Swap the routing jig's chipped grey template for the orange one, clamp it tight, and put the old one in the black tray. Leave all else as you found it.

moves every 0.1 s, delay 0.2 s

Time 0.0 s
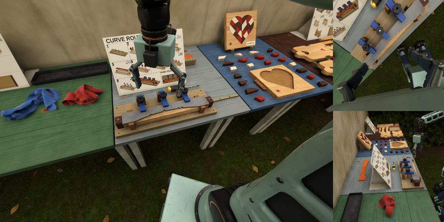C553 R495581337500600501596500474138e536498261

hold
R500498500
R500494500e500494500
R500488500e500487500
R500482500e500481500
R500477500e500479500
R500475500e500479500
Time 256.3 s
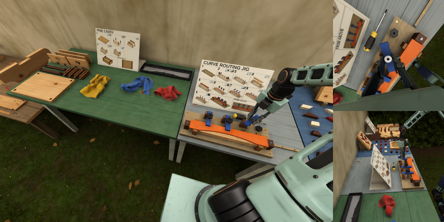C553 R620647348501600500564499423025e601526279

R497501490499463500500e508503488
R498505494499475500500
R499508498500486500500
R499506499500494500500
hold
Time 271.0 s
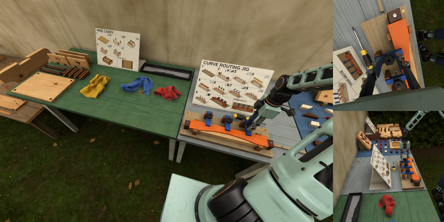C553 R619652345501600500476500403046e595524285

R499501500500442500500e517510487
R499500500500442500500
R501500500500442500500
R500500500500441500500e516514488
R500501500499441500500
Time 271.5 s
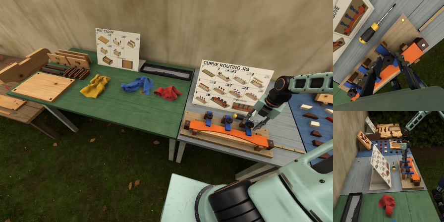C553 R619652345501600500584499445046e605530276

R500501500500441500500
R500500500500442500500e516515488
R500500500500442500500
R500500500500442500500
R499501500500441500500e513517491
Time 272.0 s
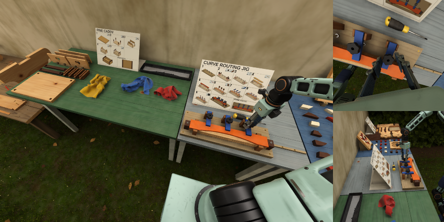C553 R619652345501600500591499542046e613536271

R500501500500442500500
R501500500500442500500e512517491
R500500500500442500500
R500500500500441500500e510516493
R500500500500442500500
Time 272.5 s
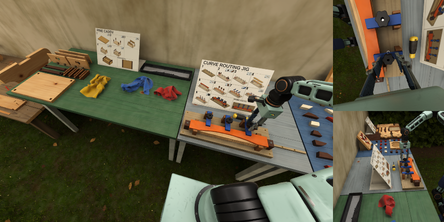C553 R619652345501600500503500600046e619545266

R500501500500446499500e508515494
R500501500500466500500
R500500500500488500500
hold
hold
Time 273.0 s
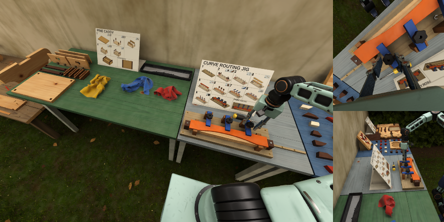C553 R619652345501600499419501558046e624553263

R500500500500507500474
R500500500500516500500
R499500500500533500500
R501500500500550500500e493488504
R500500500500557500500
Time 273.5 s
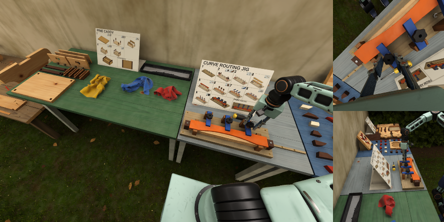C553 R619652345501600500430501572035e622550264

R500500500500558500500e491484506
R500500500500559500500
R500500500500559500500e489484508
R500500500500559500500
R500500500500559500500e488485509
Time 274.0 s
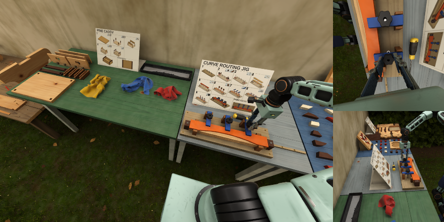C553 R619652345501600500520500598034e618544267

R501500500500558500500
R501500501500558500500
R501500501500559500500e486487511
R501500501500559500500
R501500501500558500500
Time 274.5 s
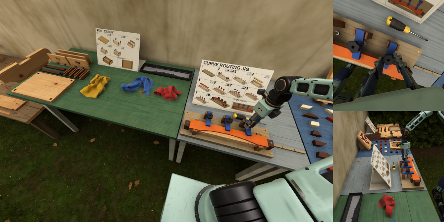C553 R619652345501600500599499514034e610533273

R501500501500558500500e486489511
R501500501500559500500
R502500501500559500500
R502500500500558500500e486491511
R502500500500558500500
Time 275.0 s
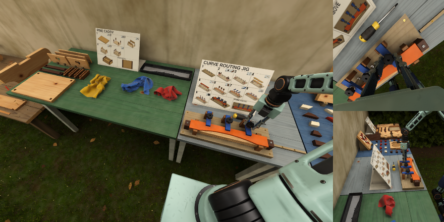C553 R619652345501600500555499417034e601527280

R502500500500558500500
R502500500500558499500e484493511
R502500500500559499500
R502500500500559500500
R502500500500559499500e484495512
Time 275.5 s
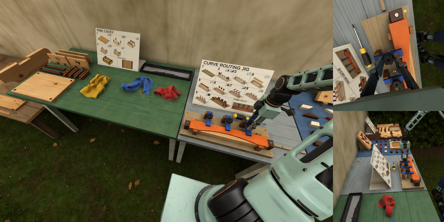C553 R619652345500600500450500414034e593523286

R502500500500554499500
R502500500500533500500
R502500500499512500500
hold
hold
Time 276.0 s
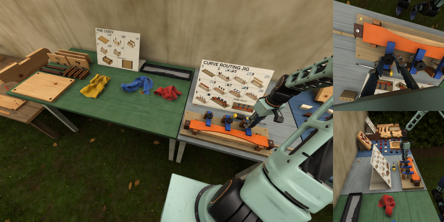C553 R619652346500600501402501481034e587521290

R500500500500500500500
hold
hold
hold
R501500500500493500511
R501500499500483500500
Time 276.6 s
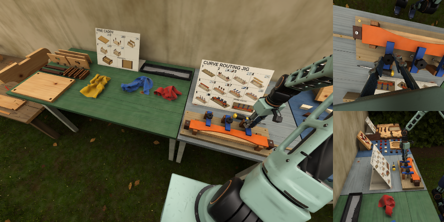C553 R618652346501600500401501483034e587521291

R501500499500466500500
R500500500500450500500
R500500500500443500500e516505488
R500501500500442500500
R500501500500442500500e517507487
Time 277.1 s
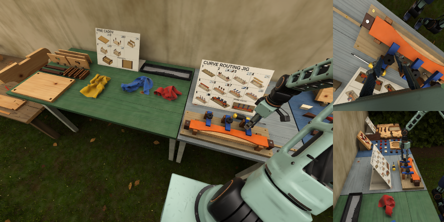C553 R619651345501600500429501430046e592522287

R500500500500442500500
R500500499500442500500
R499500500500441500500e517509487
R499500500500441500500
R500501500500442500500
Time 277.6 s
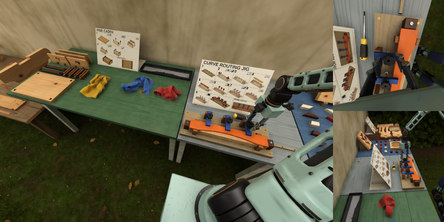C553 R619652345501600500521500402046e599525282

R500501500500442500500e517513488
R500500500500442500500
R500500500500442500500
R500500500500442500500e516515489
R500500500500441500500
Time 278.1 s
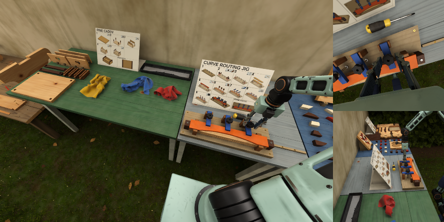C553 R619652345501600500597499476046e608531275

R500500500500441500500e515516490
R500501500500442500500
R500501500500442500500e513517491
R500500500500441499500
R500500500500441499500e511517492
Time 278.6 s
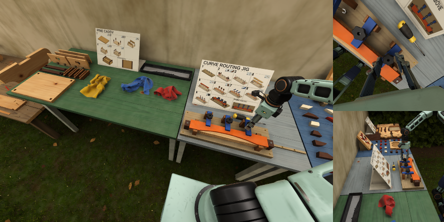C553 R619652345501600500564499577046e616540269

R499500500500442500500
R500501500500441500500
R500500500500442500500e509516494
R500500500500446500500
R501500500500466500500
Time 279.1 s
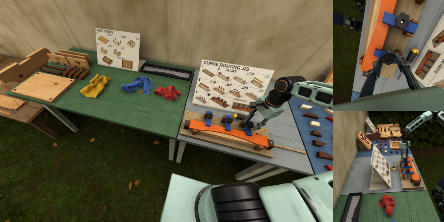C553 R619652345501600500458500591046e621548265

hold
hold
R499500500500500500500
R500500500500501500474
R500500500500506500500
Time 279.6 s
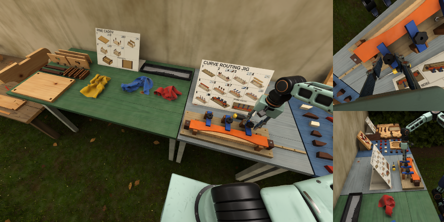C553 R619652345501600500419501558046e624552263

R500500500500515500500e499499501
R500500500500533500500
R501500500500550500500e494488505
R501500500500558500500
R501500500500558500500e491485507
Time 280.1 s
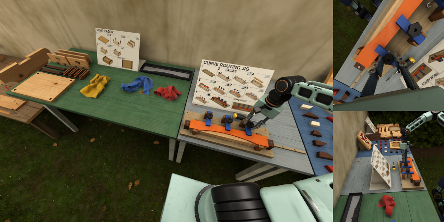C553 R619652345501600500445501584035e623551264

R501500500500559500500
R501500500500559500500
R501500500500559500500e488484509
R501500500500558500500
R501500501500558500500e487486511
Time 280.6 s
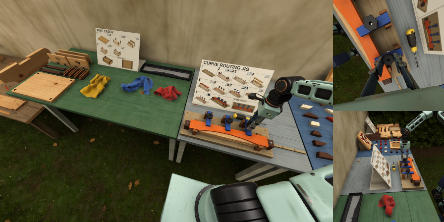C553 R619652345501600500561499579035e616540268

R501501501499559500500
R501501501500559500500e486486512
R501501501500559500500
R501500501500558500500e486488512
R501500501500558500500
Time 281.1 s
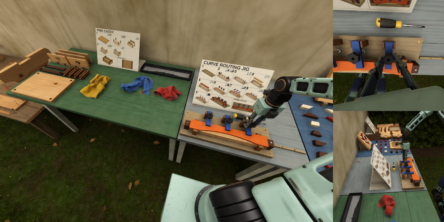C553 R619652345501600500600499491035e610534273

R501500501500559500500
R502500501500559500500e485491512
R502500501500559500500
R502500500500559500500
R502500500500558500500e485492512
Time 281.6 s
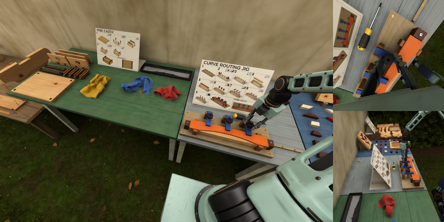C553 R619652345501600500525499403035e600526281

R502500500500558500500
R502500500500559499500e484494512
R502500500500559499500
R502500500500558499500
R502500500500555499500
